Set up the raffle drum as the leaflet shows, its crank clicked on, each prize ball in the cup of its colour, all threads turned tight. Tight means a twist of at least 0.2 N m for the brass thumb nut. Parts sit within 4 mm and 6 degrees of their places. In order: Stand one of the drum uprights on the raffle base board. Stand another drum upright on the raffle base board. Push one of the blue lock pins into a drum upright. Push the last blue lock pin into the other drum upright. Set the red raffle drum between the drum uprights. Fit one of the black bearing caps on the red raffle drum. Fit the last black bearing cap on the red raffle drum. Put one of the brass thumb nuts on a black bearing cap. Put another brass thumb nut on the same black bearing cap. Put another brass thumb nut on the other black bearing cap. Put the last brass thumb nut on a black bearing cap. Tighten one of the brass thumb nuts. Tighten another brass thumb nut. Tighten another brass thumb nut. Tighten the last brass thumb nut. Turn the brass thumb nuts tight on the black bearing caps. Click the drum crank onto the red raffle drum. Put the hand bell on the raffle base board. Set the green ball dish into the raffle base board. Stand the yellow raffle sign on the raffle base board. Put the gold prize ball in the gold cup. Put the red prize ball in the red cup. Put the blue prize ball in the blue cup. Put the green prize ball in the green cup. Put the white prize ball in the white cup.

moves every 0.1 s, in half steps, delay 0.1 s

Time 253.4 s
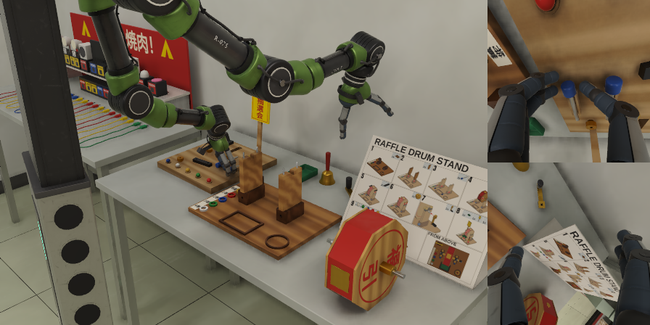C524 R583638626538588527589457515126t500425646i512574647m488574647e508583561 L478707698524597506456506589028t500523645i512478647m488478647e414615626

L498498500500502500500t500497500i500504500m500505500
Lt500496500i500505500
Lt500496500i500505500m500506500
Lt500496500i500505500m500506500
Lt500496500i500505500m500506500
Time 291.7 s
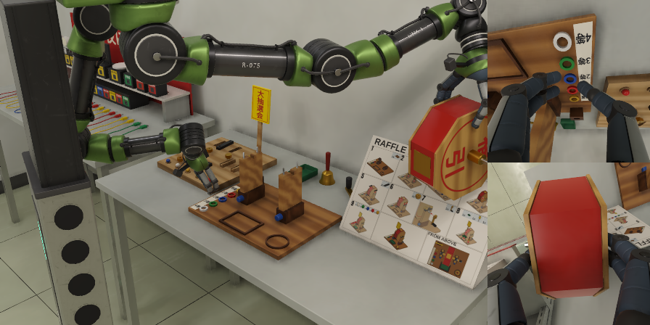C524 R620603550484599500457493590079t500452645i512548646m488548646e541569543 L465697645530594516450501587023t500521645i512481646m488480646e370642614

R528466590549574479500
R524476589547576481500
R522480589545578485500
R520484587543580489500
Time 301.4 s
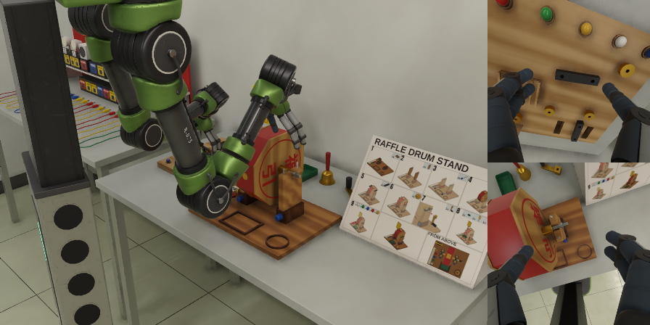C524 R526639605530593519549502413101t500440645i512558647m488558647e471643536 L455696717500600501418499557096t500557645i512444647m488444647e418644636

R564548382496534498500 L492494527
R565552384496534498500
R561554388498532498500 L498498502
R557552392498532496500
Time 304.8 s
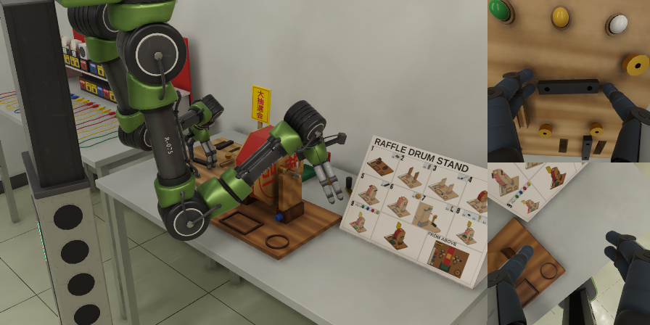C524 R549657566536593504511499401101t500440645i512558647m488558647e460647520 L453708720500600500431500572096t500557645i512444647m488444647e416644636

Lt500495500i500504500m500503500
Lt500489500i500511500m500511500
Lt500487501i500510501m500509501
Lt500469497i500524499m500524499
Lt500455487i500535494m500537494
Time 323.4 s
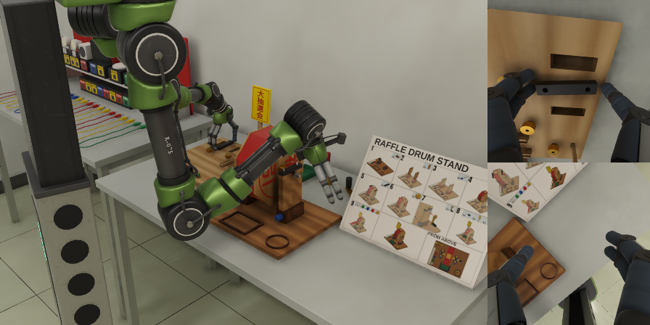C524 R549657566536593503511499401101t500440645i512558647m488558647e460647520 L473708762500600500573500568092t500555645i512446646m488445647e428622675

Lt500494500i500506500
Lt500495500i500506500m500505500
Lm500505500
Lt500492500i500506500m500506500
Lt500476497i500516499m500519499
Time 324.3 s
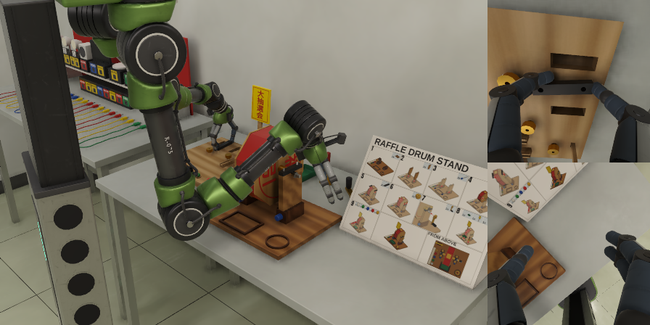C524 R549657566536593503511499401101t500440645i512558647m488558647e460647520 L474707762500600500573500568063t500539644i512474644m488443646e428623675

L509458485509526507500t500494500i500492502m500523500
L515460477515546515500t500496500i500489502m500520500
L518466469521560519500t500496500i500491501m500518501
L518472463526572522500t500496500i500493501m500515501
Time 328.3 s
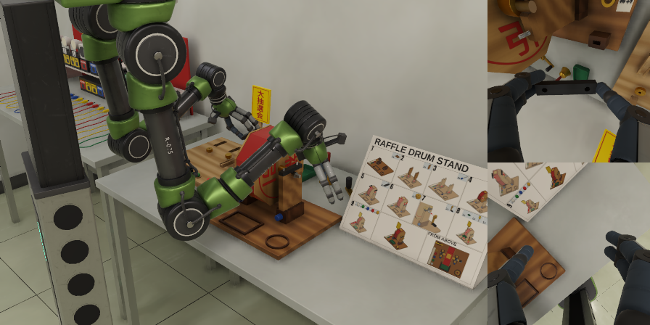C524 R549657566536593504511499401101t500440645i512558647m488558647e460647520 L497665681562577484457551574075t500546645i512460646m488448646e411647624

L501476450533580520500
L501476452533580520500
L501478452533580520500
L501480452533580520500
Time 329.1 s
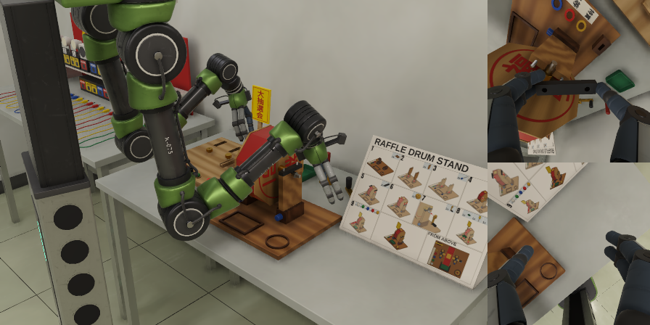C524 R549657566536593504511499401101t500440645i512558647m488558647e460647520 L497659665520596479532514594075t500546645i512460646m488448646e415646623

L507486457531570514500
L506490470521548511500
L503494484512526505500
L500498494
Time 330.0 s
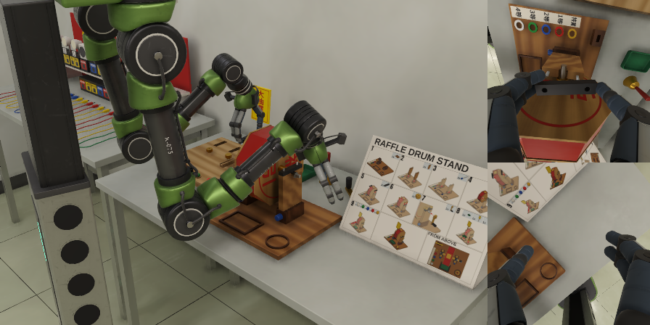C524 R549657566536593504511499401101t500440645i512558647m488558647e460647520 L498657657504600493569502573075t500546645i512460646m488448646e416646621

L496500500
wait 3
L501498488506516504500
L505500480512528507500
L505508478512530507500
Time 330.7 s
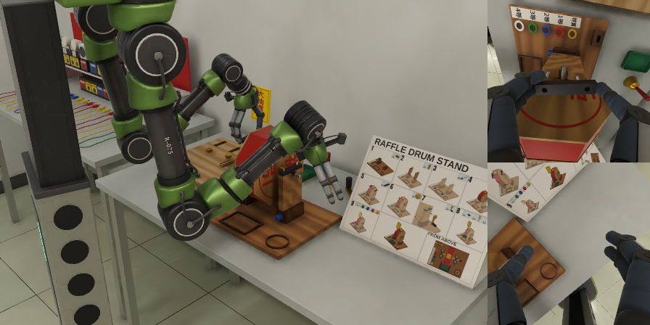C524 R549657566536593504511499401101t500440645i512558647m488558647e460647520 L498657657504600494570502572075t500546645i512460646m488448646e416646621

L503514482510522505500
L499514490504512502500
hold
hold
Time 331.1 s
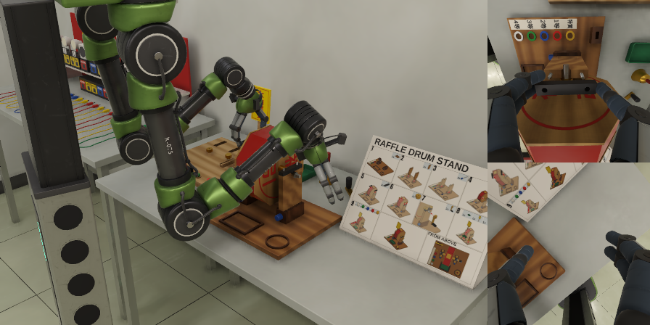C524 R549657566536593504511499401101t500440645i512558647m488558647e460647520 L499658654500600500579500561075t500546645i512460646m488448646e415647620

hold
hold
L498502500
L498506500
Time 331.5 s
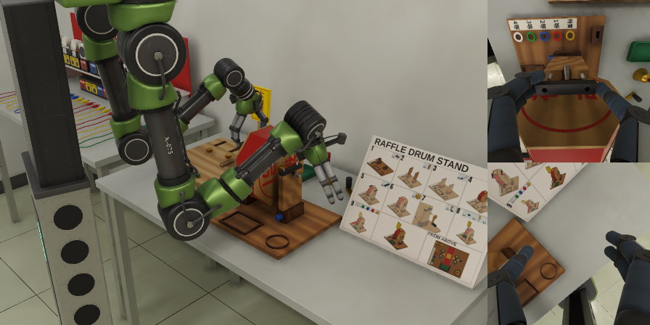C524 R549657566536593504511499401101t500440645i512558647m488558647e460647520 L499659654500600500580500560075t500546645i512460646m488448646e414647620

L498510500
L498512500
L498514500
L498514500
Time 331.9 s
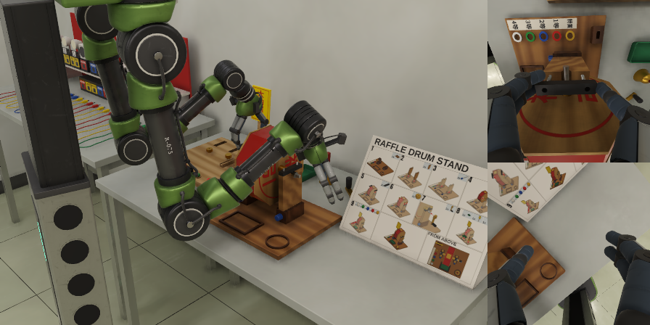C524 R549657566536593504511499401101t500440645i512558647m488558647e460647520 L499661654500600500580500560075t500546645i512460646m488448646e414647620

L498514498
L498514498
L496514498
L496514500
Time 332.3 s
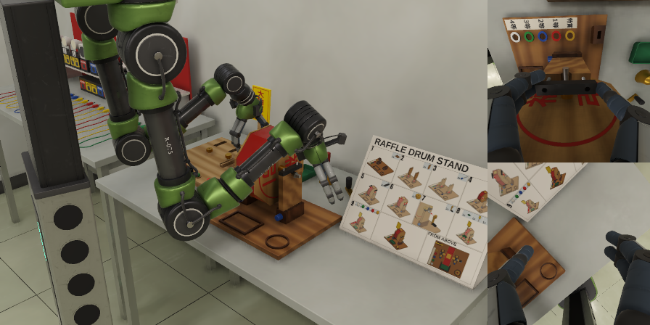C524 R549657566536593504511499401101t500440645i512558647m488558647e460647520 L499663654500600500580500560075t500546645i512460646m488448646e412647620

L498514500
L498514500
L498514500
L498512498
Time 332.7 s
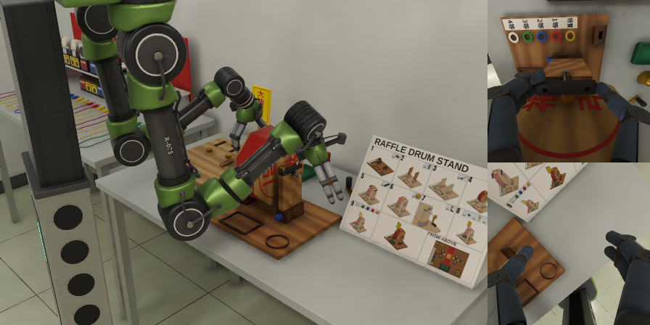C524 R549657566536593504511499401101t500440645i512558647m488558647e460647520 L499666654500600500580500560075t500546645i512460646m488448646e411647619

L498512498
L498514500
L498514500
L498512500
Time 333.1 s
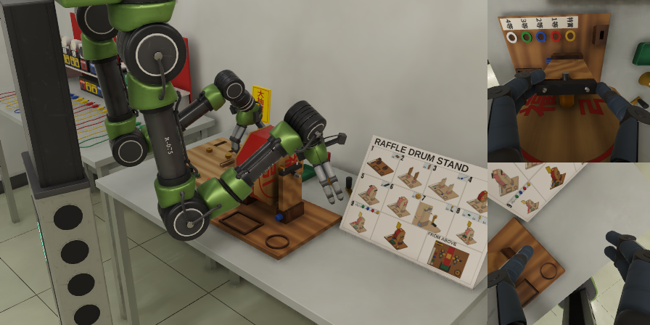C524 R549657566536593504511499401101t500440645i512558647m488558647e460647520 L499668654500600500580500560075t500546645i512460646m488448646e410647619

hold
hold
hold
Lt500498500m500504500
L498500500500502500500t500499500m500499500
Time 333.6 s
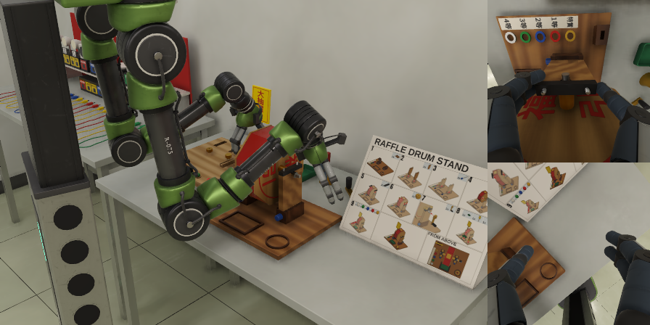C524 R549657566536593504511499401101t500440645i512558647m488558647e460647520 L499669654500600500580500560075t500546645i512460646m488448646e409647619

Lt500501500i500498500m500498500
Lt500503500i500497500m500497500
Lt500505500i500495500m500497500
L498496498500498500500t500508500i500488500m500493500
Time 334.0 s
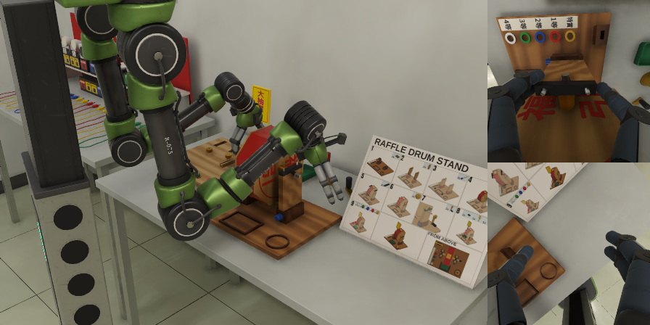C524 R549657566536593504511499401101t500440645i512558647m488558647e460647520 L499670655500600500580500560079t500548645i512458646m488445646e409647619

L498478498t500509500i500486500
L498458498m500498500
L498450500i500494500m500503500
L500454500
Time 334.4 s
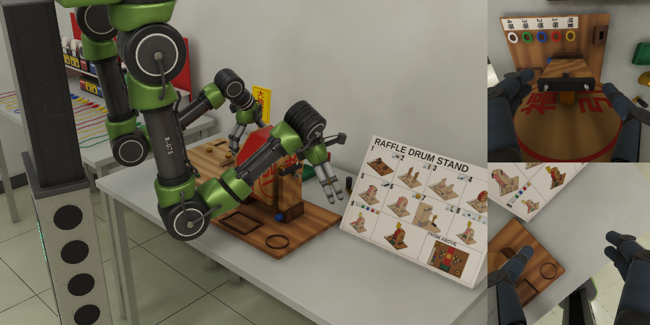C524 R549657566536593504511499401101t500440645i512558647m488558647e460647520 L499666654500600500580500560098t500557645i512445646m488440646e410647619

L498468500
hold
hold
hold
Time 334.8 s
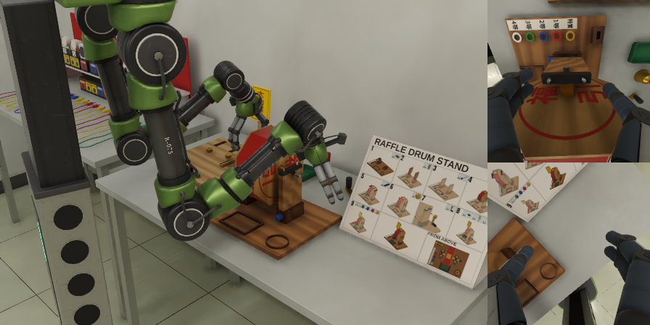C524 R549657566536593504511499401101t500440645i512558647m488558647e460647520 L499661654500600500580500560098t500558645i512443647m488443646e413647620

hold
L489494515500492502500t500495500i500504500m500506500
L478492535500482504500t500487500i500512500m500514500
L470494558498470504500i500512500m500514500
L467502572498462504500t500488500i500512500m500513500
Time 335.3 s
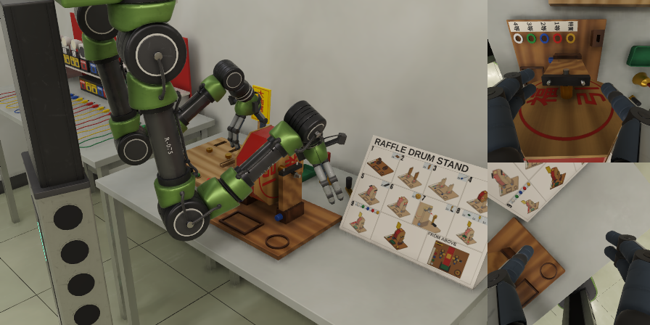C524 R549657566536593504511499401101t500440645i512558647m488558647e460647520 L498660657499600500577501563088t500553645i512448647m488449646e414647620

L467512582500456504500t500488500i500512500m500513500
L472524588502454504500t500488500i500512500m500512500
L478532592502452504500t500488500i500512500m500512500
L482538591502452504500t500490500i500511500m500506500
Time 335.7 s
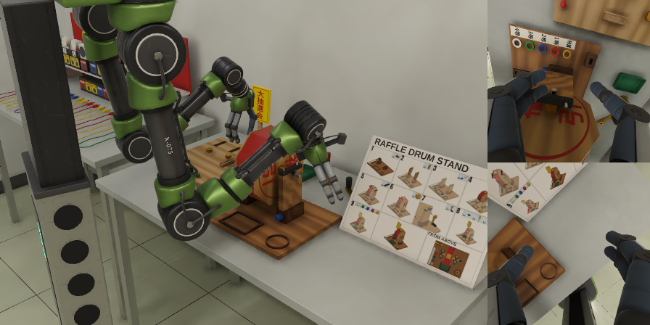C524 R549657566536593504511499401101t500440645i512558647m488558647e460647520 L492662669497600498560503580057t500538645i512462647m488465646e415646623

L484544593502452502500t500488498i500509499m500508499
L484550593504452500500t500498500i500502500m500502500
L484552595504452500500t500491498i500508499m500507499
L482552593504452500500t500478492i500518495m500517496
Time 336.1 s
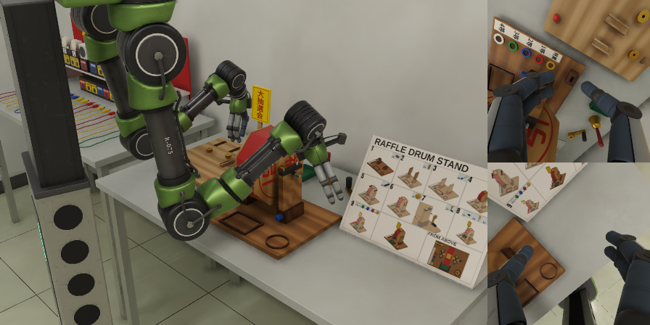C524 R549657566536593504511499401101t500440645i512558647m488558647e460647520 L490669685496600498536504593035t500526645i512473646m488473646e418645626

L482552593504452500500t500496499i500504499m500503500
L480554594504452498500t500509503i500495502m500495502
L478552594504450498500i500490503
L476552592502450498500m500495501
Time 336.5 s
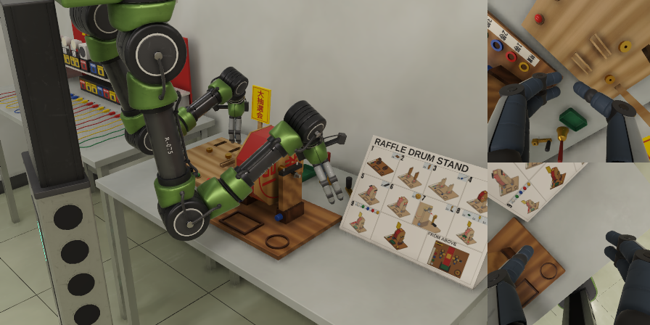C524 R549657566536593504511499401101t500440645i512558647m488558647e460647520 L487678701497600498509502600022t500519643i512480645m488479645e422644632

L476550590502452498500
L476550588504452500500
L475548584504454500500
L475544578504456500500
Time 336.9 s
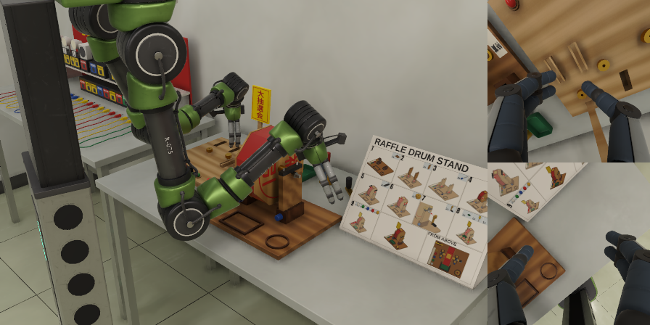C524 R549657566536593504511499401101t500440645i512558647m488558647e460647520 L483687716498600498481502598035t500527646i512474647m488474646e426641640

L476538568504462498500
L480530557504468498500
L485524543504476498500
L488516533502482498500
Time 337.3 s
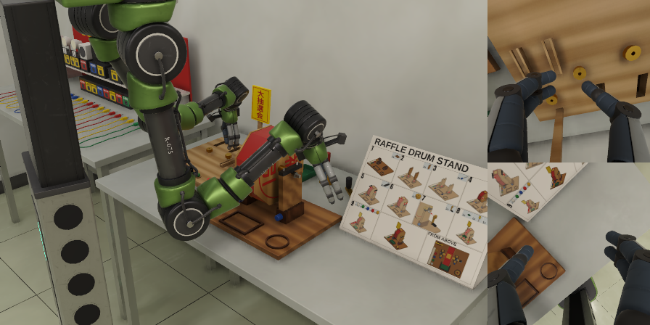C524 R549657566536593504511499401101t500440645i512558647m488558647e460647520 L480694728499600499459500591036t500527646i512474647m488474646e430638647

L491508519
hold
L498500500502498500500
hold
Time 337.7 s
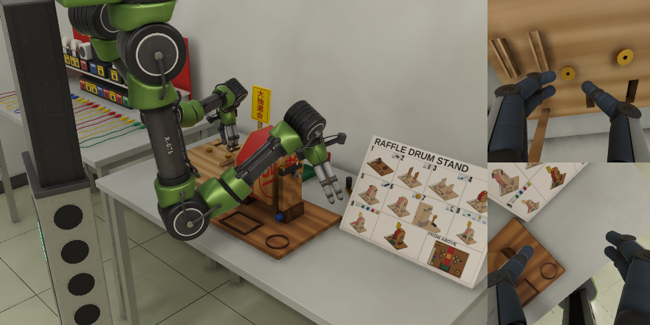C524 R549657566536593504511499401101t500440645i512558647m488558647e460647520 L478697733500600500452500588036t500527646i512474647m488474646e431636651

hold
hold
L500514498500506500500t500497499i500502500m500501500
L500532498500512500500t500493498i500505499m500504499
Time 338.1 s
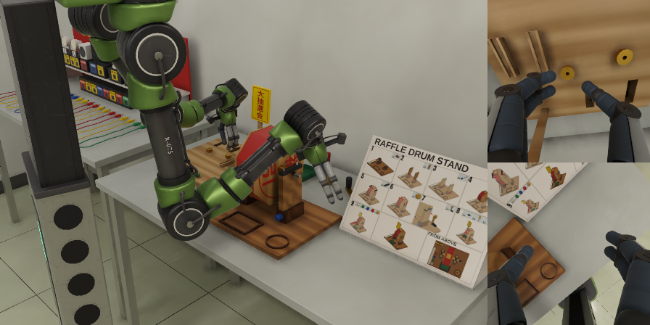C524 R549657566536593504511499401101t500440645i512558647m488558647e460647520 L478697733500600501452499587036t500527646i512474647m488474646e431636650

L498546496500514500500t500497500i500502500m500502500
L498548496500512500500t500501500i500499500m500500501
L498542498500508500500t500503501m500499501
L498532498i500499500
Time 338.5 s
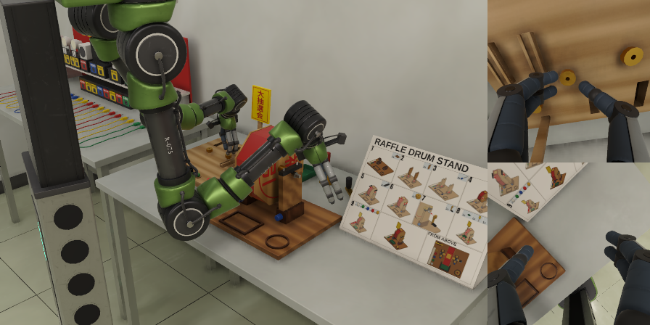C524 R549657566536593504511499401101t500440645i512558647m488558647e460647520 L478703733500600500457500590030t500523645i512477646m488476646e431636650

L498518498
hold
hold
hold
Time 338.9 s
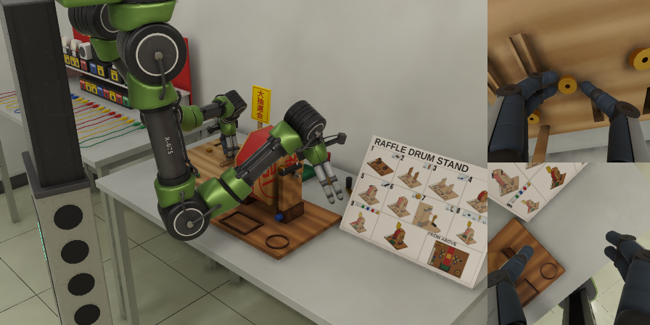C524 R549657566536593504511499401101t500440645i512558647m488558647e460647520 L478707733500600500459500591032t500525645i512476646m488475647e431636651

L500500498t500495500i500504500m500506500
L500500498500502500500
Lt500495500i500504500m500506500
Lt500495500i500504500m500506500
Lt500495500i500504500m500506500
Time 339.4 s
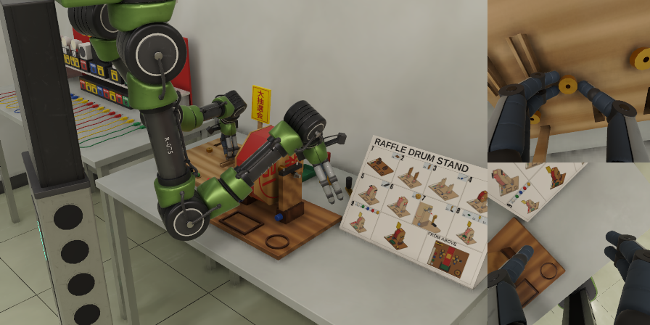C524 R549657566536593504511499401101t500440645i512558647m488558647e460647520 L478707732500600500460500591024t500521645i512479646m488480647e431636651

Lt500495500i500504500m500506500
Lt500501500i500499500m500506500
L498498498t500497499i500502500m500503499
L498486500t500491496i500506498m500506497
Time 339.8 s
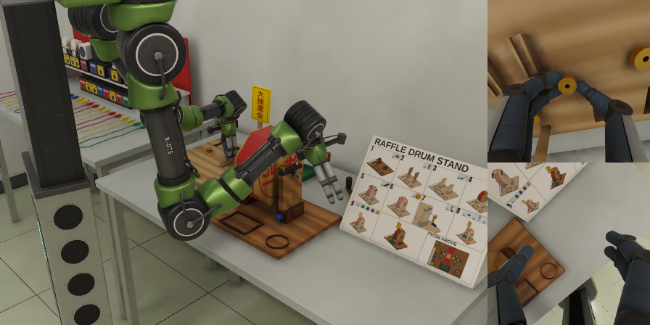C524 R549657566536593504511499401101t500440645i512558647m488558647e460647520 L478707732500600500460500592018t500518646i512481647m488484647e431636651

L498470498t500487495i500509497m500508496
L504450494t500490496i500506498m500507497
L511434481500504500500i500507498
L530418462500510502500
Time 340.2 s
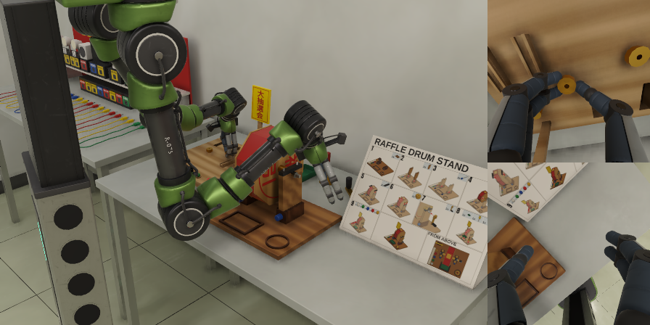C524 R549657566536593503511499401101t500440645i512558647m488558647e460647520 L478704732500600500460500592015t500516645i512482646m488485647e430637650

L544408443498516504500m500508497
L557406426498520504500t500490497i500508497m500509497
L564408414498522504500t500489496i500509497m500510497
L568412405498522504500t500488495i500510496m500510496
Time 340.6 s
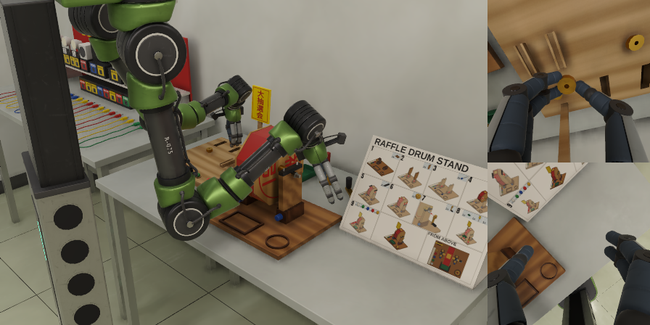C524 R549657566536593503511499401101t500440645i512558647m488558647e460647520 L485690725498600500467499594015t500516645i512482646m488485647e431638646

L568414403498524504500i500510497
L568416401498524502500t500488496
L568416399498524502500t500489496
L568418399498522500500
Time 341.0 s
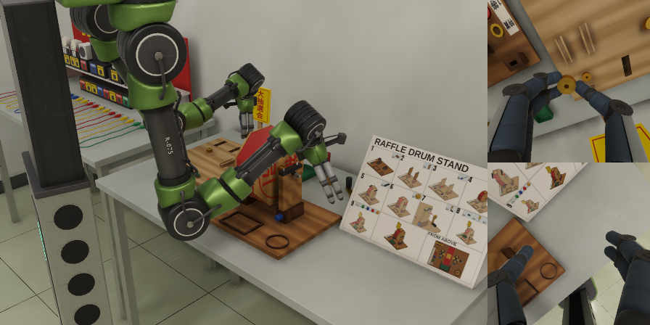C524 R549657566536593503511499401101t500440645i512558647m488558647e460647520 L496676709496600500480499598015t500515645i512482646m488485647e435638641

L566418399496522500500
L565420397496522498500
L565420397498522498500
L565422395498522496500
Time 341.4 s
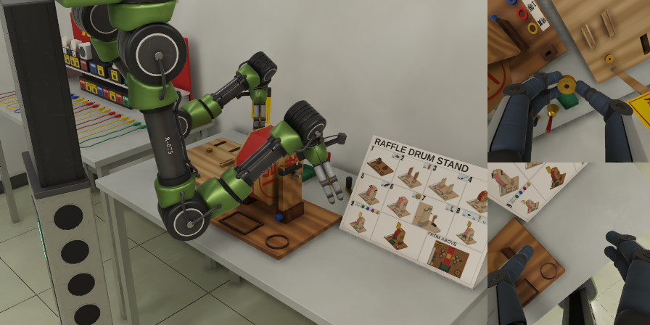C524 R549657566536593504511499401101t500440645i512558647m488558647e460647520 L508662693496600499492500600015t500516645i512483646m488485646e440637637

L565424394498524496500
L565426392498524494500
L563428390500524494500
L561434388500524494500
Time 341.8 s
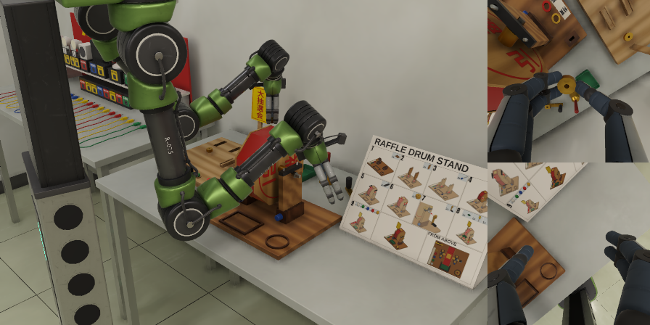C524 R549657566536593504511499401101t500440645i512558647m488558647e460647520 L519650676498600499506501600015t500516645i512483646m488485646e447634632

L559440384500524494500
L556448378498524494500
L550460372498526494500
L542482369500526496500
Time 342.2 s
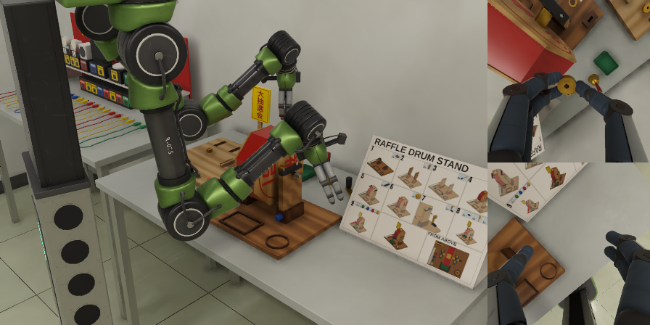C524 R549657566536593504511499401101t500440645i512558647m488558647e460647520 L530640657501600500519500598015t500516645i512483646m488485646e455631626

L530510370500526498500
L512544385500522500500
L496572406500518502500
L486586437500512504500
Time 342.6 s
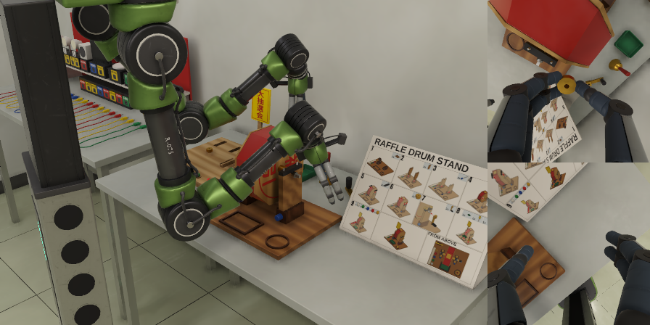C524 R549657566536593504511499401101t500440645i512558647m488558647e460647520 L536640636502600499533500594015t500516645i512483646m488485646e456631618

L484584463502508504500
L487570485
L492556495
L496534498
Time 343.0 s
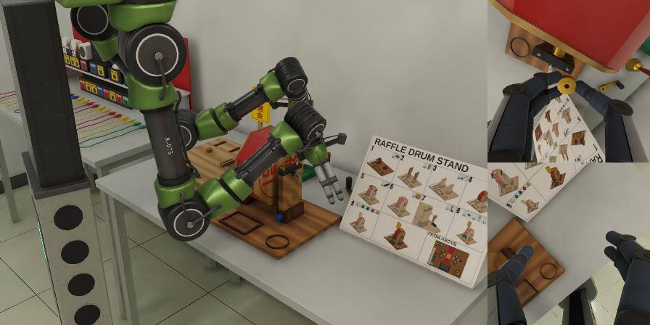C524 R549657566536593504511499401101t500440645i512558647m488558647e460647520 L534654627500600500539500592015t500516645i512483646m488485646e449635614

hold
hold
hold
hold
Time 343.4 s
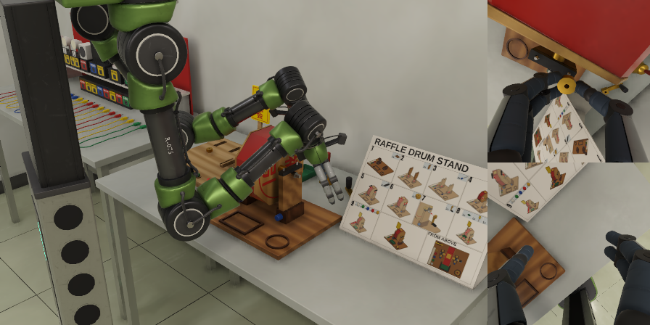C524 R549657566536593504511499401101t500440645i512558647m488558647e460647520 L534658627500600500539500592015t500516645i512483646m488485646e448636614

hold
hold
L496496502
hold
hold
L498498502
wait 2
L498502500
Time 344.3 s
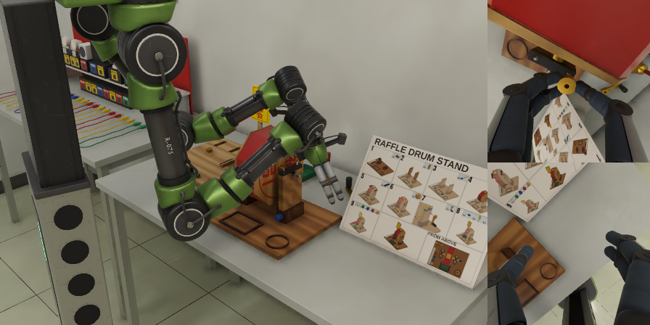C524 R549657566536593504511499401101t500440645i512558647m488558647e460647520 L534658627500600500539500592015t500516645i512483646m488485646e448636614

L498506500
L498510500i500511496
L498512500
L498514502
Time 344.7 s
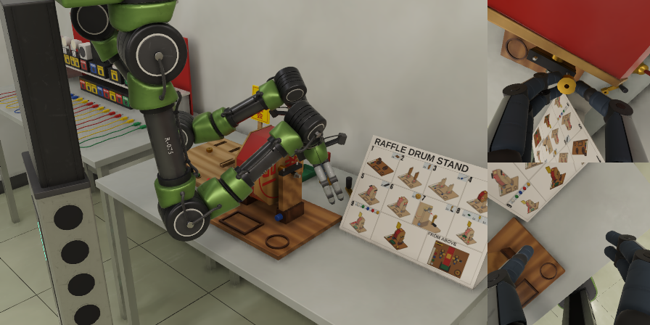C524 R549657566536593504511499401101t500440645i512558647m488558647e460647520 L534659627500600501539500592015t500516645i512483646m488485646e447636614

L498514502
L500514502
L500512500
L498512500
